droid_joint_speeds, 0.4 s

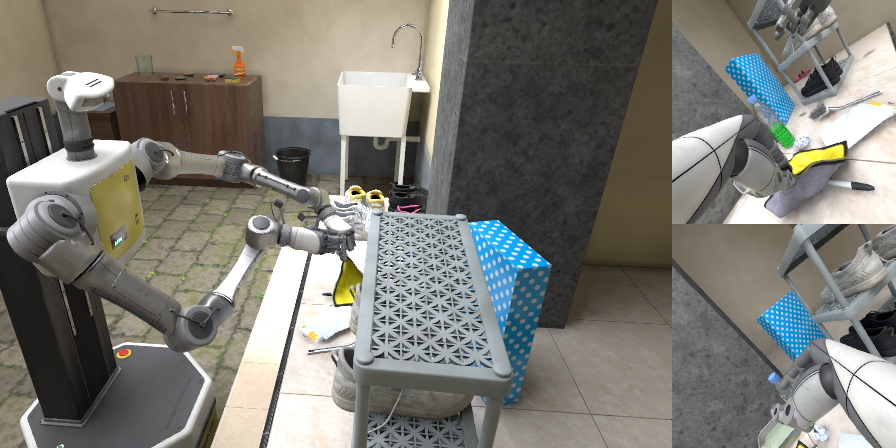R joints 43 -1 -57 88 -34 -73 150, 675 184 301, 67 69 -26, 72 -70 0, 12, tips 15 31 134, 17 70 136, 7 47 81, -10 44 72. L joints 33 65 -41 93 97 -31 -32, 687 363 123, 23 -22 -95, -68 66 -31, 0, tips 17 -40 135, 18 -55 135, 7 -47 73, -11 -44 65. Torso joints 483. Camera 750 -1083 972, -6 89 -45, 100 7 2

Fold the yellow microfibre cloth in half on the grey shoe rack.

[0.00, 0.00, 0.00, 0.00, 0.00, 0.00, 0.00, 0.89, 0.000, 0.000, 0.000, 0.000, 0.000, 0.000, 0.000, 0.000, 0.000, 0.000, 0.000, 0.000, -0.09, -0.13, 0.11, 0.21, -1.51, 0.36, 1.62, 1.00, 0.000, 0.000, 0.000, 0.000, 0.000, 0.000, 0.000, -0.001, -0.010, 0.000, -0.003, -0.007, 0.000]
